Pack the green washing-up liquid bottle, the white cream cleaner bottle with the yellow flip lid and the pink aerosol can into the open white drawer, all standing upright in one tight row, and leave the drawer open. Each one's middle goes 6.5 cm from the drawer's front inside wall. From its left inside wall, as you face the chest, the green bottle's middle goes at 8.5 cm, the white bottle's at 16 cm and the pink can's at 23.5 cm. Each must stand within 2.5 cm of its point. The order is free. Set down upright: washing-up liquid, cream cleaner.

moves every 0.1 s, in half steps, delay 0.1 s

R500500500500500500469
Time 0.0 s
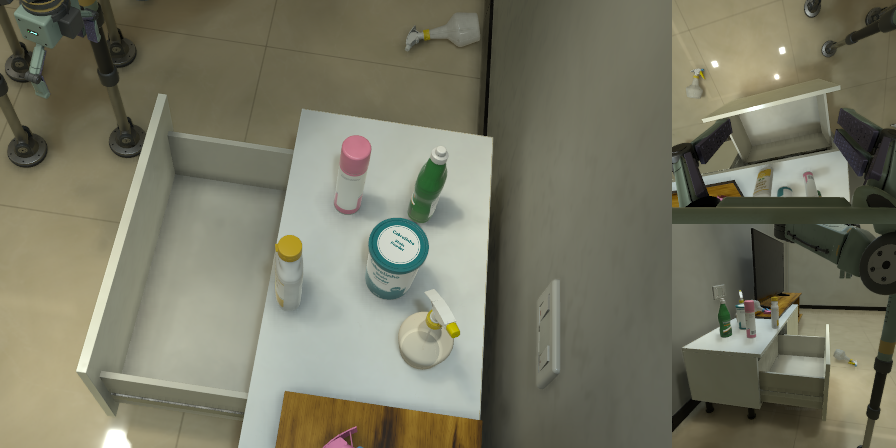C562 R409760452499600500537501593120e472716516

R508502499500498500500
R522502500498494501500
R543506499497486503500
R564508497496476506500
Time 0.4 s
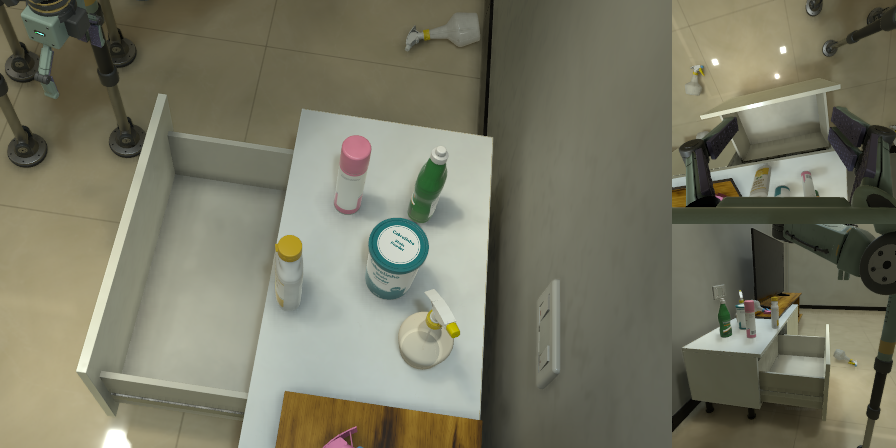C562 R414761452498600498533502594101e475716518

R578510496494470507500
R576510496492468508500
R575510497492464508500
R568510498492464508500
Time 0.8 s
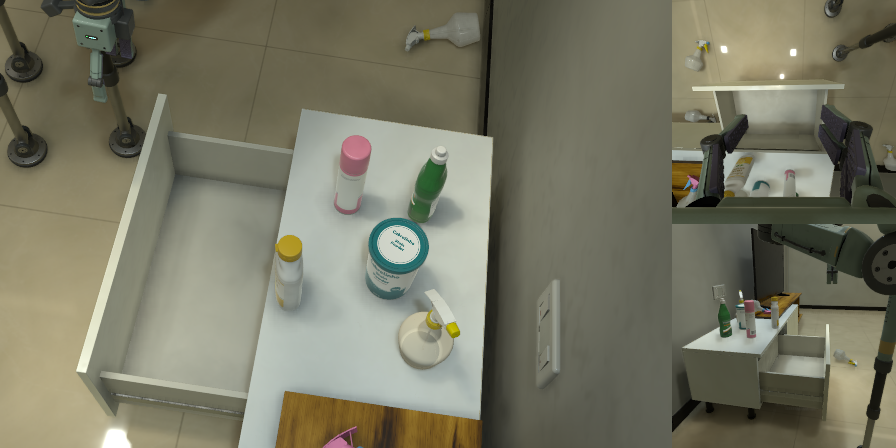C562 R430763451494599492509508599089e485719529

R564508497492466508500
R561508496492466508500
R559508497492464508500
R559508497492464508500
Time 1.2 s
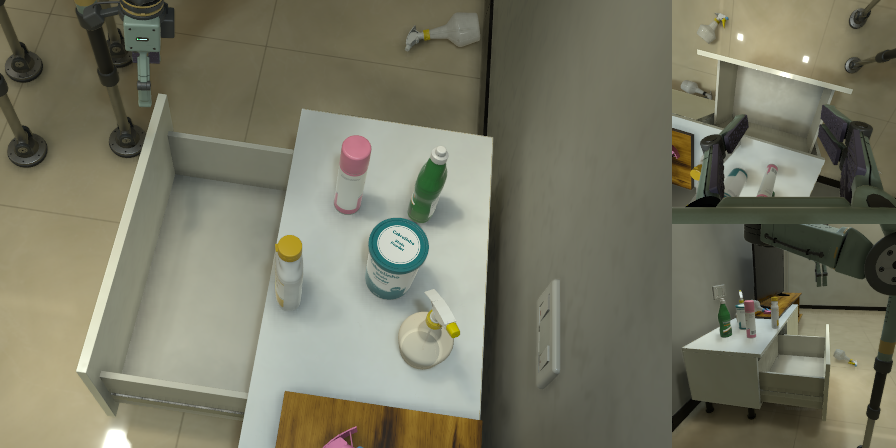C562 R443765451491598485482514597089e492721538

R558508498492466508500
R555508497492466508500
R553508497492464508500
R555508497492464508500
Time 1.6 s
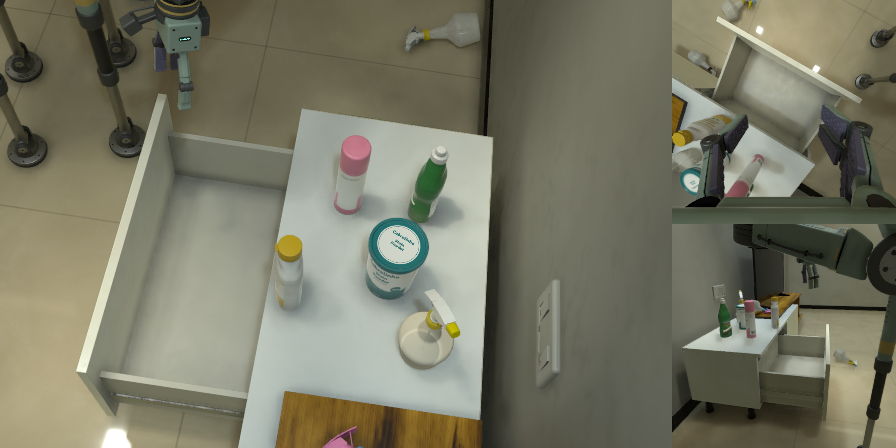C562 R456767450490597476456517588089e496723547

R552506496494466507500
R552506496494466507500
R550508496492466508500
R553508497492464508500
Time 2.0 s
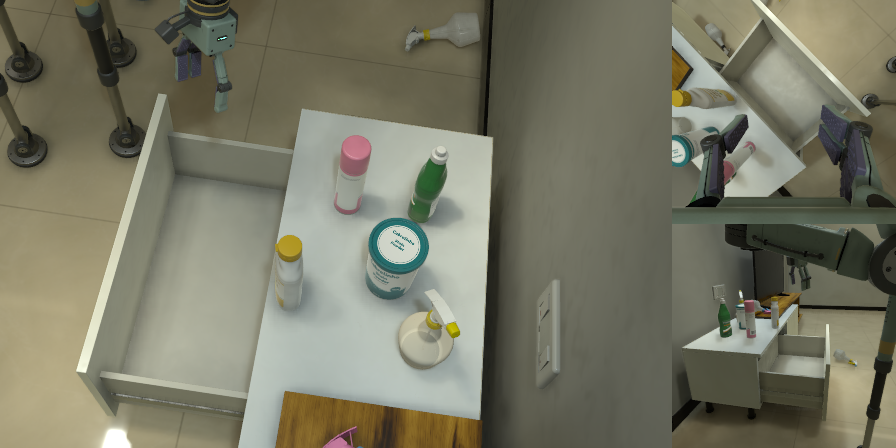C562 R467768449492595469434518573089e499725553

R551508498492464508500
R553508497492464506500
R553508497492466506500
R553506497492466508500
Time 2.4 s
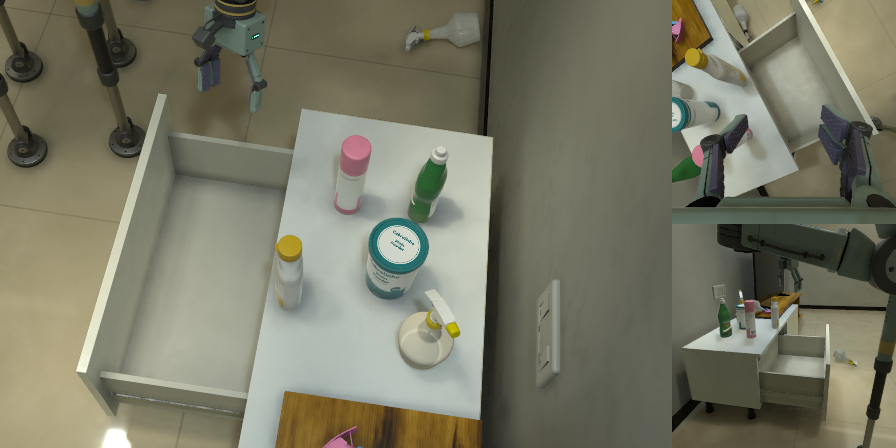C562 R478770449496592462417518552089e501726559

R553508497492466508500
R552508496492466508500
R555510497492464508500
R557512496492464508500
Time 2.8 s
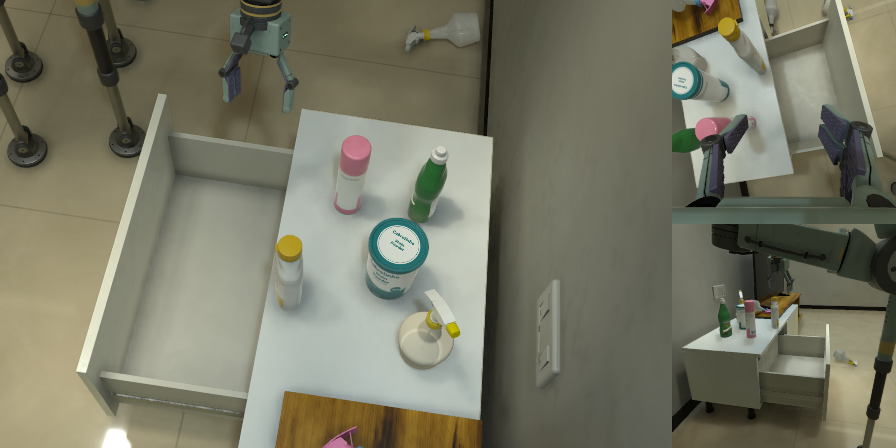C562 R489772448501590457405515528089e502727563

R560514494492464508500
R558514493492466508500
R560516494492464508500
R562516494492466506500
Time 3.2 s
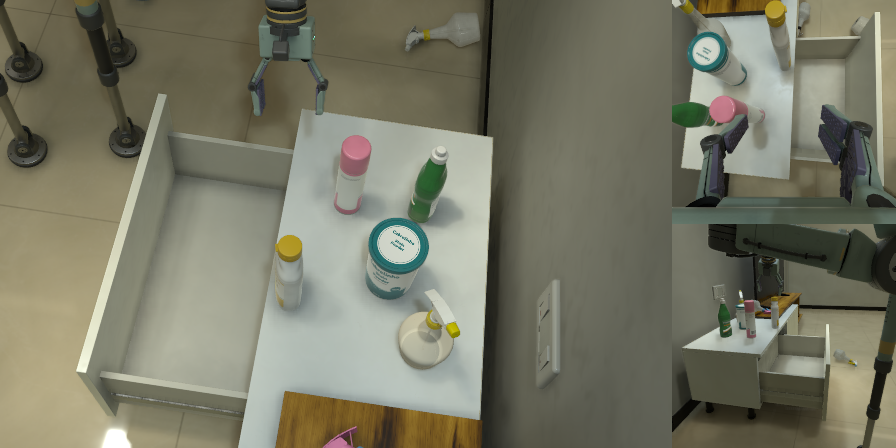C562 R503775447508588453400509501089e503729566

R564520493492466506500e504520500
R570524492492464508500
R572526490492466508500
R575526488493468505500
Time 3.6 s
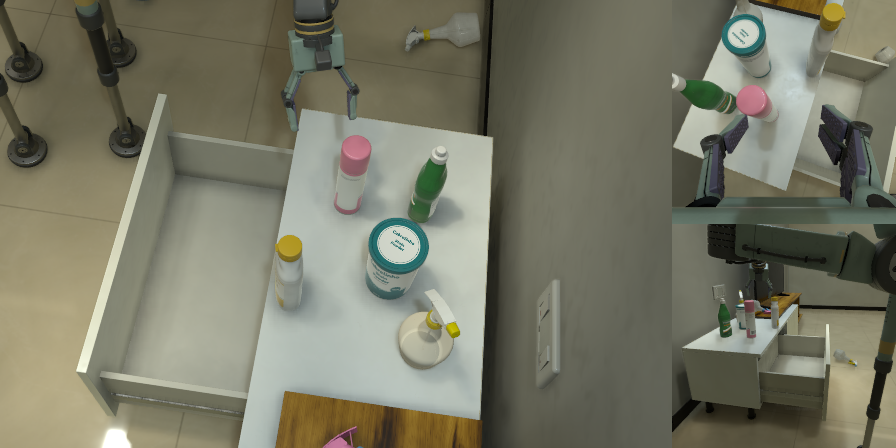C562 R517780445515586451403503475089e504734565

R563522491495476504500
R545518494497484503500
R524508496498492501500
hold
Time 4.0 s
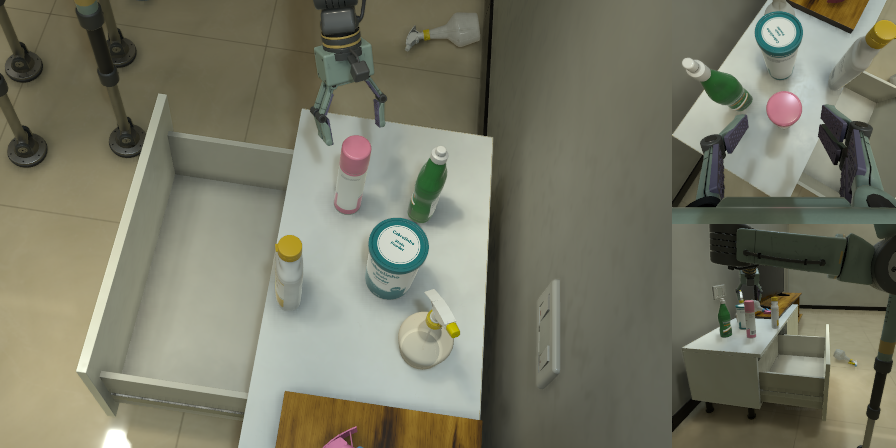C562 R528784444519585451407500463089e504736563

hold
R500502500
R503510497
R503522492
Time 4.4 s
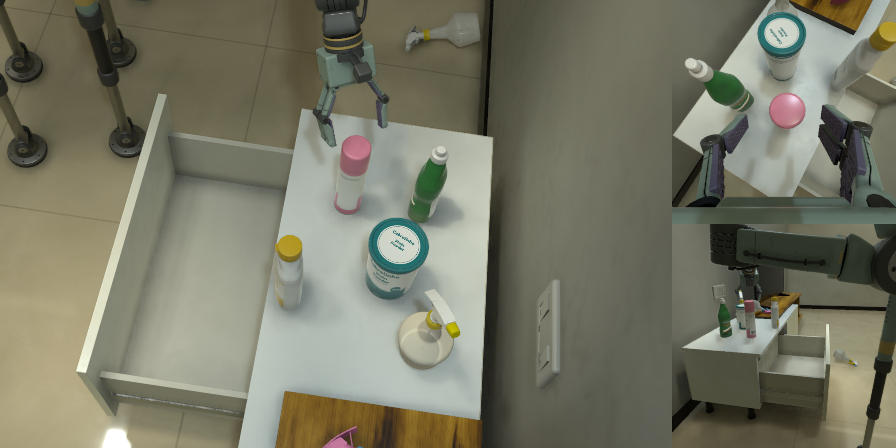C562 R528784443520585451407500463089e504737563

R507542486
R511562480500500500487
R512572478
R509576479
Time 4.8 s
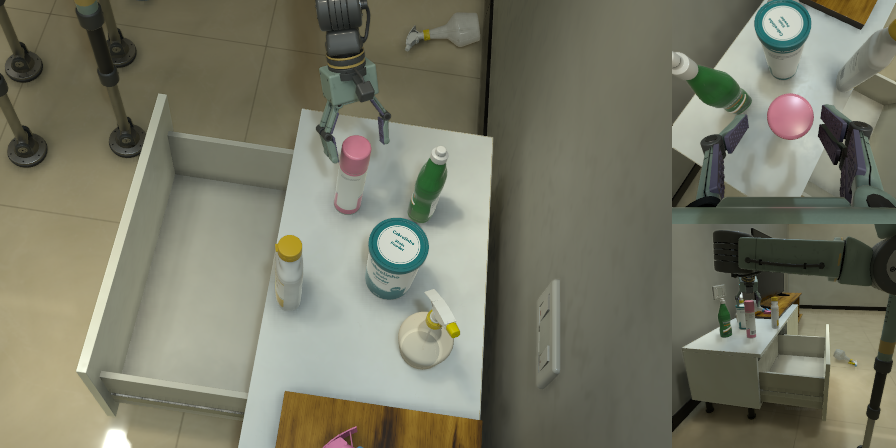C562 R530796440519585451407500463084e504743559

R508562484497500499500
R504548490497500499460
R502534495499500498460
R501524497500500500460
